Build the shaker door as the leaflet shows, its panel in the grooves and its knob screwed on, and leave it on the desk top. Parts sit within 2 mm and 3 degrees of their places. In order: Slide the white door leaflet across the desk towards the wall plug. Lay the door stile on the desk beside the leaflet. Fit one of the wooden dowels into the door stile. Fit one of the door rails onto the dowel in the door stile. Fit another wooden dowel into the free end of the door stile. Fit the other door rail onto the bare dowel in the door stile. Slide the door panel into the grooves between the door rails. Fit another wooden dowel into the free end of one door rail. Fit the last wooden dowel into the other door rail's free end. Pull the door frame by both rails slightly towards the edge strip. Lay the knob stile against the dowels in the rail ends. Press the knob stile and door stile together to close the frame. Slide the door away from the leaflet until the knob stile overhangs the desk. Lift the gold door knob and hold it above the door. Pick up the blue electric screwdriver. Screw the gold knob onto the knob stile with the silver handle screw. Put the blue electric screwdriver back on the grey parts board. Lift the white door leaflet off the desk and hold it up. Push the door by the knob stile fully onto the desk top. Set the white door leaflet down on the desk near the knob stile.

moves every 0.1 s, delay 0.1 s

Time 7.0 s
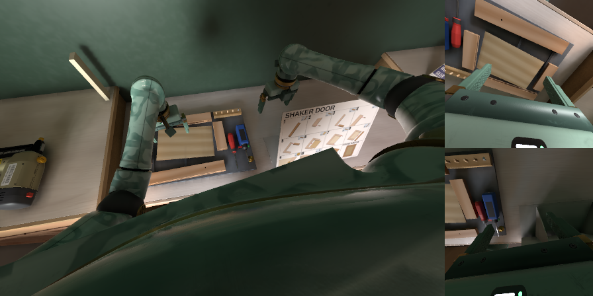C564 R556639360501600500595499532110e603569308 L455637328501600500405500468110e445600259 E480564

hold
E510494
E534480
E561464
E576455
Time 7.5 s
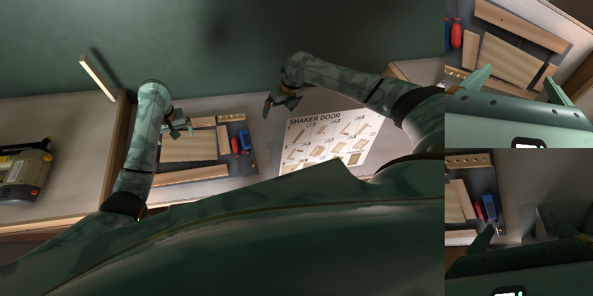C561 R569640352501600500598499522110e610570295 L465639331500600499402500478110e448601264 E486561

E569460
hold
hold
hold
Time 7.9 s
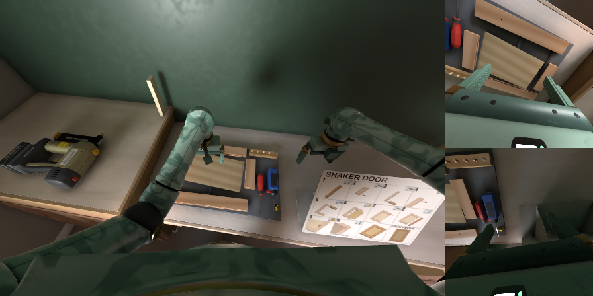C553 R594643332501600499600499499110e622572267 L488641335500600499400500501110e456604273 E499553

hold
hold
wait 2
R491480498500490500460 L497490496497491491460e499502497
R482461496500481500460 L494480493494482483460e493504495
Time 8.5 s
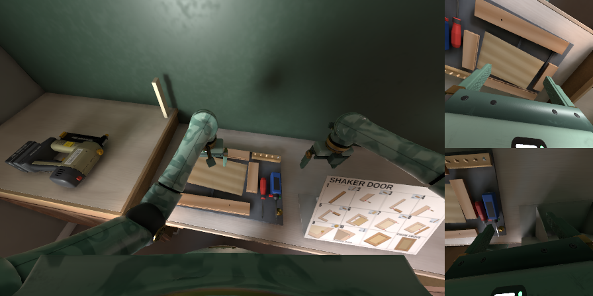C553 R596643330501600499600499498110e622572265 L490641335500600499400500502110e457604273 E500553

R476451495500476500460 L492475491493477479460e482506497
R475452494500475500489 L491474492492477479470e467506500
R474452494500474500500 L491474492491477478500e454504501
R472453493500472500500 L491475492491477479500e447502499
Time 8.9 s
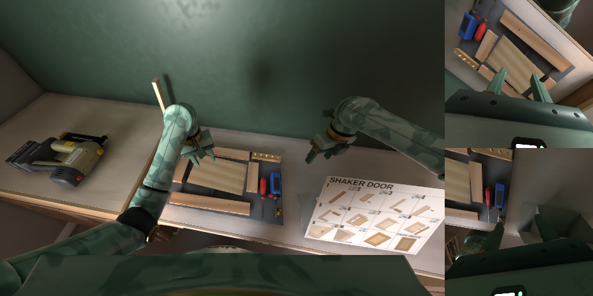C553 R586623329501600500595499532066e624565268 L487630331531595494409528468044e444606272 E500553

R469457492500470500500 L490476491490478479500e454502493
R468461492499469500500 L490477491489478479500
R469467492499469500500 L490478492488478479500
R469473493500469500500 L490479492487478480500
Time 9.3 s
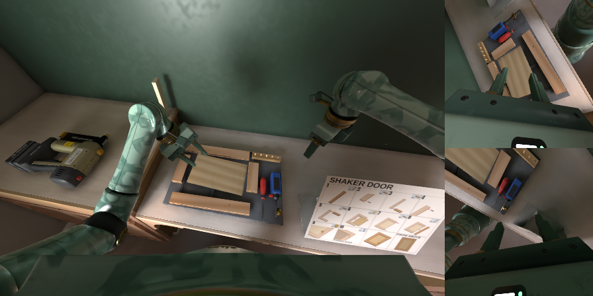C553 R575608327501600500577499564066e623561273 L483622329556583495432543441044e432607270 E500553

R469478493500469500500 L489480492487478480500e490509477
R470483493500471500500 L488480493486478480500e495509475
R481490494500482500500 L488482493485479480500e497508475
R493496497500493501500 L488483493485480480500e498507474
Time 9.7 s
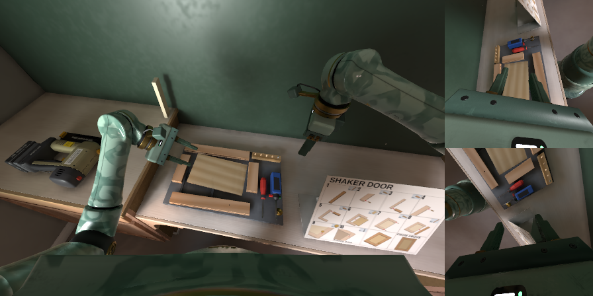C553 R562598324501600500542499591066e618558281 L478613326577563502467543416044e427611261 E500553

L488484493484480481500e499508473
L487485493483481481500e501507474
L486487493482481481500e502506474
L485488494481482481500e503505474
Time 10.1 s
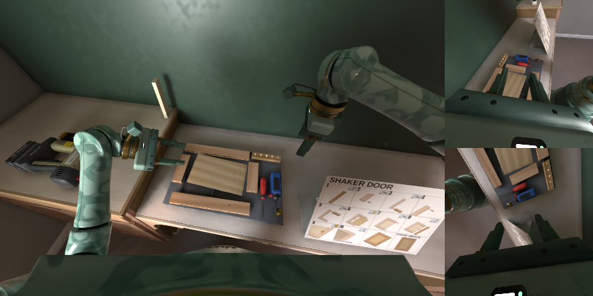C553 R560597324500600500536500593066e617558281 L473606323589542514504525403044e426614250 E500553

L485490493481483481500e504504474
L485491493480484481500e505503474
L485494493479484482500e503502474
L485496494479484483500e492499471
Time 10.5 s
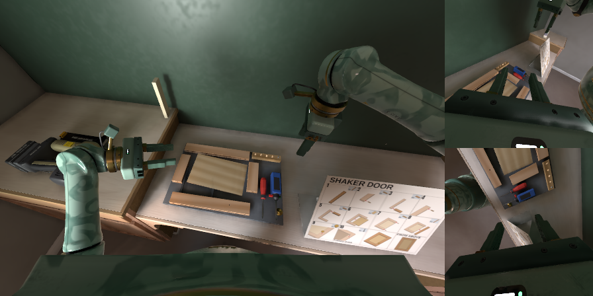C553 R560597324500600500536500593066e617558281 L466602321593524528531492405044e427615239 E500553

L485498494478485483500e480495467
L485498494480486483500e474492467
L490499496487491489500e483494478
hold
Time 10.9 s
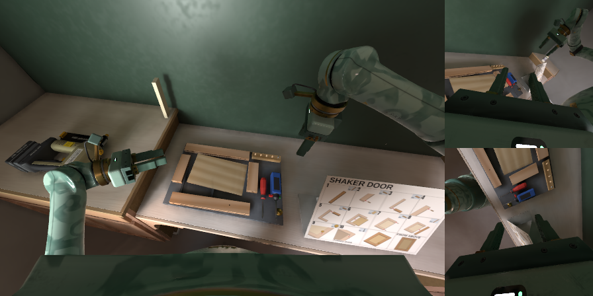C553 R561597324500600500537500593066e617558281 L459601318589513544544452424044e419613225 E500553

hold
hold
hold
B499496494
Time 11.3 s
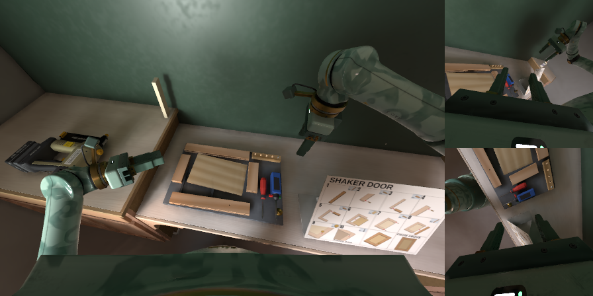C553 R560597324500600500537500593066e617558281 L459601318589512545544450426044e418613224 E500553

B498489483
R502500500 B497481469
R504500500500500500500 B496474457
B495468446
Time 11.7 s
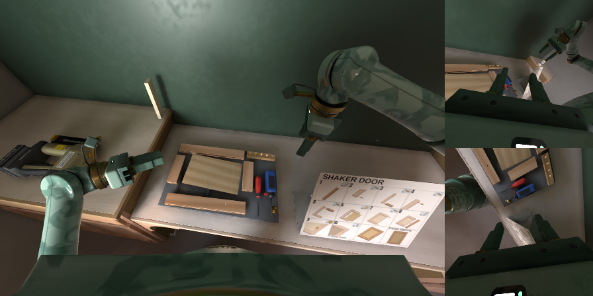C553 R561597324500600500537500593066e618558281 L459601318589512545544450425044e420613224 E500553

B493462437
L500499499 B491457430
B490454424
B490452420
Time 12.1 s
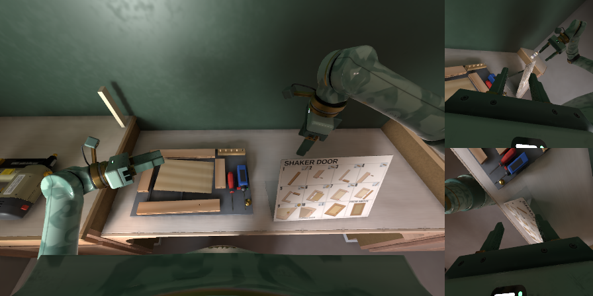C553 R561597324500600500537500593066e618558281 L459601318589512545544450425044e419613224 E500553

B490451419
B490452421
B491454424
B492457429
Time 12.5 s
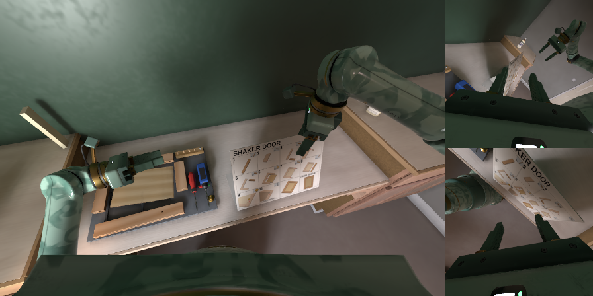C553 R560597324500600500537500593066e621558278 L459601318589512545544450425044e421613226 E500553

B493461436
B494467445
L498500499 B495473455
B496480467
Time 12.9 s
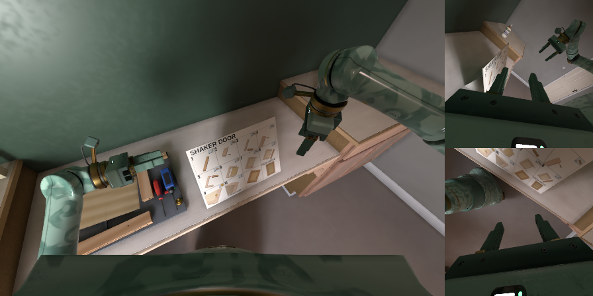C553 R560597324500600500536500593066e616558281 L459601318589512545544450425044e418613225 E500553

B498488480
hold
hold
hold
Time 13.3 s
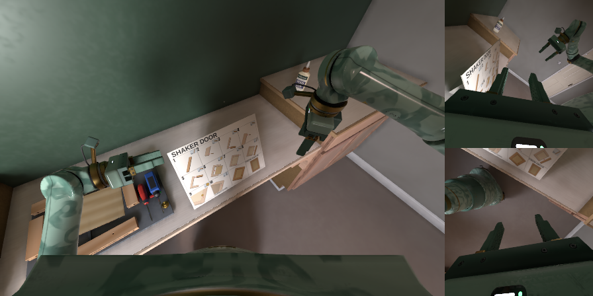C553 R560597324500600500536500593066e616558282 L459601318589512545545451425044e418613225 E500553

hold
R502500499
hold
hold
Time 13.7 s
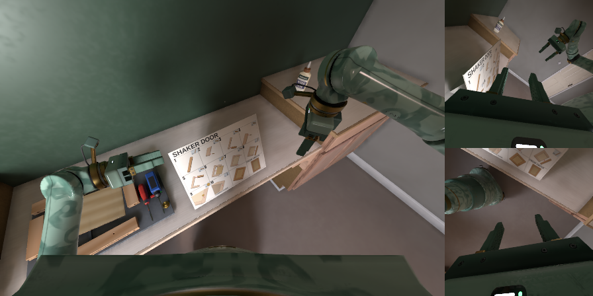C553 R560597324500600500536500593066e617558282 L459601318589512545544450425044e418613225 E500553

hold
hold
hold
hold
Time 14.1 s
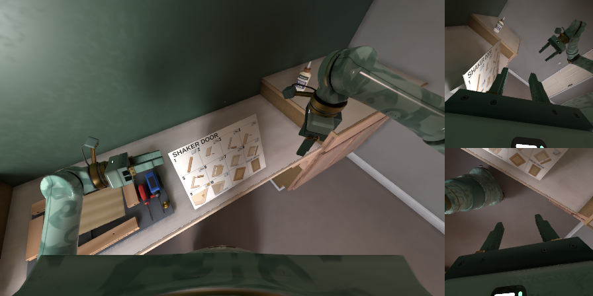C553 R561597324500600500537500593066e617558281 L459601318589512545544450425044e419613225 E500553

R500503500e501499500 L500503500e487499497
R500508500e503499501 L500508500e474498495
R499512500e504502502 L499513499e469501495
R499516500e503507502 L499516499e472505496
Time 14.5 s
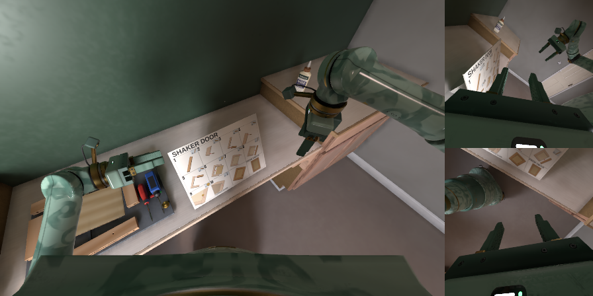C553 R561598324500600500536500593066e618557281 L459601318589512545544450425044e413611224 E500553

R500521500e503512502 L500520500e474508498
R501525500e503516502 L500525500e476509498
R500529499e503519501 L500529500e479510499
R500525499e502519502 L500526499e483511500
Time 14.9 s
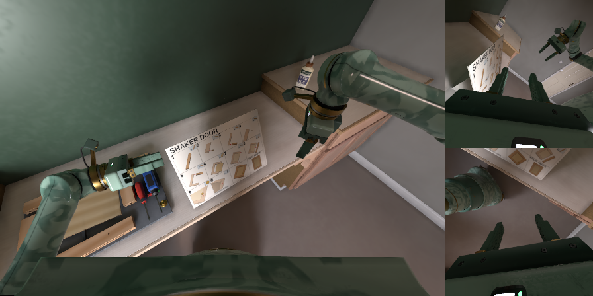C553 R561598322500600500537500593066e619553281 L459602317589512545544450425044e402606221 E500553

R500522500e502518503 L500522499e486513501
R500522500e502519503 L500522500e488514501
R500521500e502519503 L500521500e489514502
R500521500e502518503 L500521500e490514502
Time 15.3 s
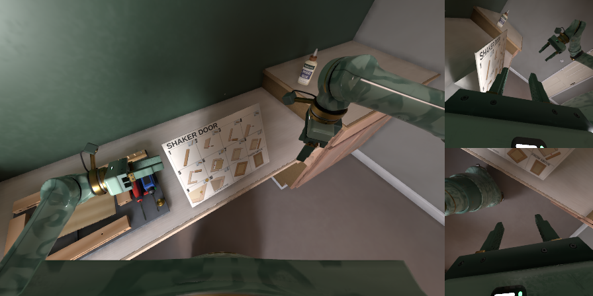C553 R560599320500600500536500593066e620552280 L459603315589512545545450425044e396602219 E500553

R500522500499500500500e502519503 L500522499e490514502
R500522499e502519503 L500522499e491514502
R500522500e502519503 L500522500e491514502
R500521500e502519503 L500521500e492514503
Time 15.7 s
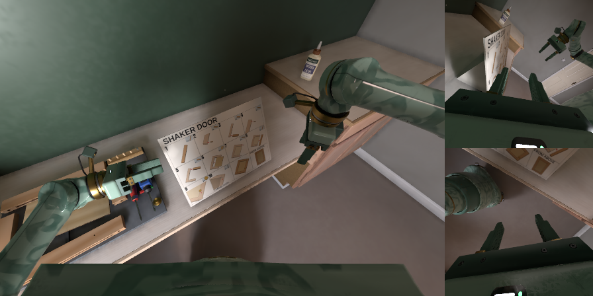C553 R560599317500600500536500593066e621551278 L459603312589512545545450426044e391599218 E500553

R500520499e502519503 L500520500e492514502
R500520499e502519503 L500521499499500500500e493514502
R500520500e502519503 L500521499e493514502
R500522500e502519504 L500521500e493514502
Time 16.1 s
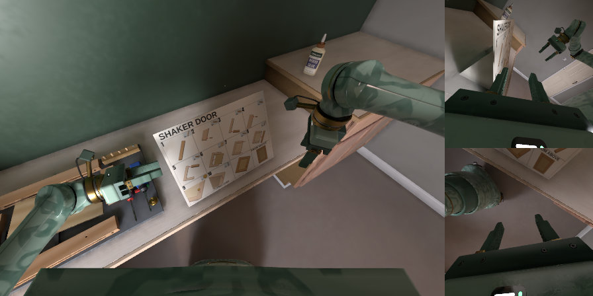C553 R560599315500600500536500593066e621550277 L459603309589513545545450426044e389595216 E500553

R500520500e502519504 L500519500e493514503
R500521500e503520504 L500521500e494515503
R500521499e503520504 L500521500e493514503
R500522500e503520504 L500522500e494514503
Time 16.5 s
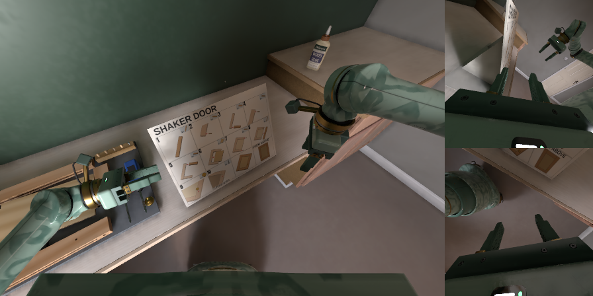C553 R560599312500600500536500593066e622549275 L458603306589513545545450426044e386592214 E500553

R500521500e502519504 L500521499e494513502
R500520499e503519504 L500520499e494513502
R500520499e503519504 L500520499e494513503
R500520499e503519504 L500520500e493513504
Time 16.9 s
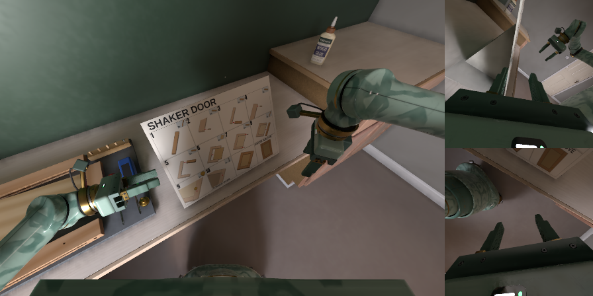C553 R560599308500600500537500593066e624549273 L458602302589513545545450426044e382589211 E500553

R500518500e503518505 L500518500501500500500e492511504
R500514500e503515505 L500513499e491509504
R500508500501500500500e502509504 L500508499e492504504
R500503499 L500504499e495500503
